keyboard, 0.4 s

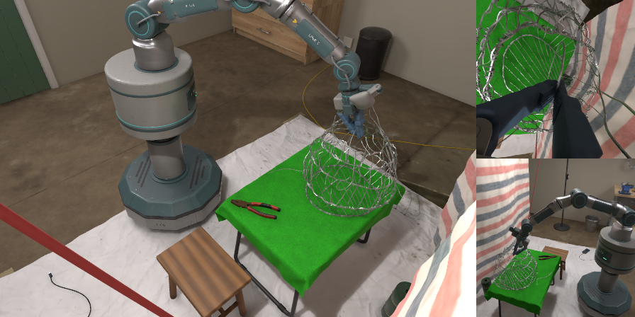R 420 711 918, 33 93 -16, 71 -36 -61, 0. Camera 1394, 0 67 74, 100 0 0

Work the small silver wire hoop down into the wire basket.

> d4 f10 s2 i2 e11 l2
